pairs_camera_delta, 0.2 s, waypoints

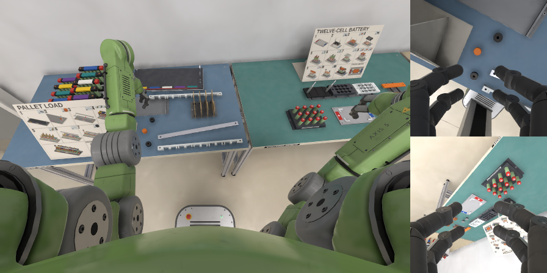R 520 -62 520, 36 9 93, -71 -62 33, 40, tips 18 -28 147, 18 28 147, -18 28 147, -18 -28 147. L -308 -140 734, -14 47 87, 86 -38 34, 40, tips 18 28 146, 18 -28 147, -18 -28 147, -18 28 147. Base. Head 0 62. Camera 813, 0 -47 -88

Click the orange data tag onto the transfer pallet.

R: position x=+0 y=+0 z=+0 grip=+1 index index_x=+0 index_y=+0 index_z=+0 middle middle_x=+0 middle_y=+0 middle_z=+0 ring ring_x=+0 ring_y=+0 ring_z=+0 | L: position x=+0 y=+22 z=+42 rotation rx=+0.3 ry=+0.0 rz=-0.2 grip=+1 thumb thumb_x=+0 thumb_y=+0 thumb_z=+0 index index_x=+0 index_y=-1 index_z=-1 middle middle_x=+0 middle_y=+1 middle_z=+0 ring ring_x=+0 ring_y=+1 ring_z=-1 | base forward=+0 left=+0 turn_left=+0.0 | head pan=+0.1 tilt=-0.1
